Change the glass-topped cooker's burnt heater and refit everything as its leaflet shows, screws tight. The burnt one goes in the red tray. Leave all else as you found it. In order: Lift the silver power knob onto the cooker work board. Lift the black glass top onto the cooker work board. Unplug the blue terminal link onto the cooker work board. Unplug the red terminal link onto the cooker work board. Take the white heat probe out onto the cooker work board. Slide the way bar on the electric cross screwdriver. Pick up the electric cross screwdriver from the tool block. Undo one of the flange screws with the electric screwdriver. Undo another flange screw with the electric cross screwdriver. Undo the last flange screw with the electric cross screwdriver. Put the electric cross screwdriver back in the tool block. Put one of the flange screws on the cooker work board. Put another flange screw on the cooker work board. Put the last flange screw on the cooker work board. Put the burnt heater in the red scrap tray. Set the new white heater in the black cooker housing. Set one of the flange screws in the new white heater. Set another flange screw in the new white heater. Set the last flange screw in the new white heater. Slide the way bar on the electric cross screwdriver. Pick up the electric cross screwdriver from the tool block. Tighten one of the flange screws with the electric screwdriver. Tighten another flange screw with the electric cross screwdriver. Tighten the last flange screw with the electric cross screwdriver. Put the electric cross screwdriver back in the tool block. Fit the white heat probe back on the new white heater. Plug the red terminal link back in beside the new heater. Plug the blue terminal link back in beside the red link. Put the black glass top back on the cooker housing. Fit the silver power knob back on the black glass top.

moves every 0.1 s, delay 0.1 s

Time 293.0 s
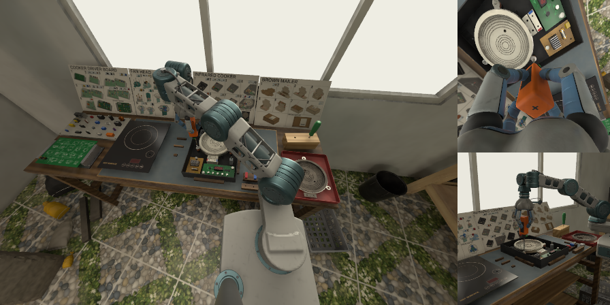C555 R455635383499600501400499493034t500474657i528500657m500528657r474500657e494580334 E503555

hold
hold
hold
hold
hold
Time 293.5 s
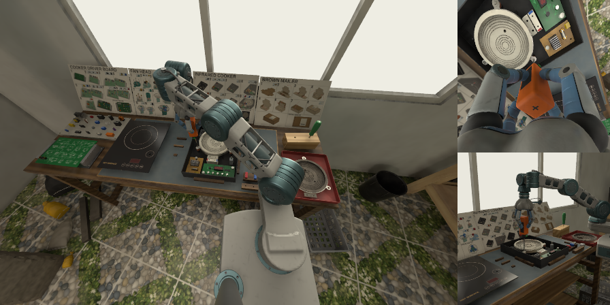C555 R455635383498600500400498492034t500475656i528500657m500528657r474500657e495580334 E503555

hold
hold
hold
hold
hold
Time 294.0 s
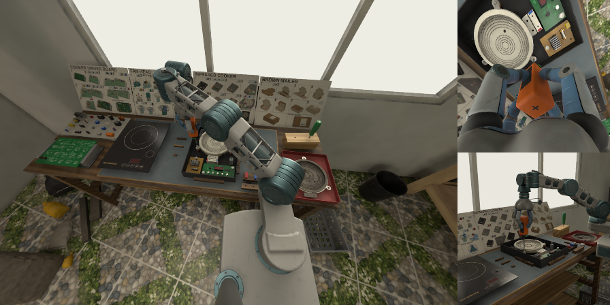C555 R455635383498600500400499492034t500475656i528500657m500528657r474500657e495580334 E503555

hold
hold
hold
hold
hold
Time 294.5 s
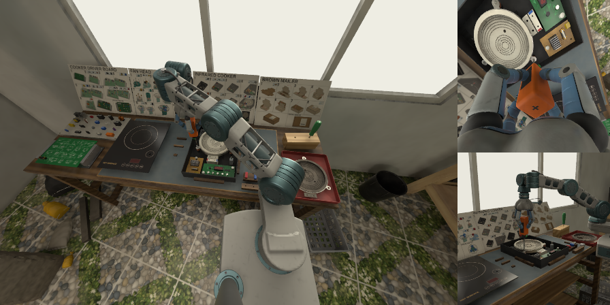C555 R455635383499600500400499492034t500475656i528500657m500528657r474500657e495580334 E503555

hold
hold
hold
hold
hold
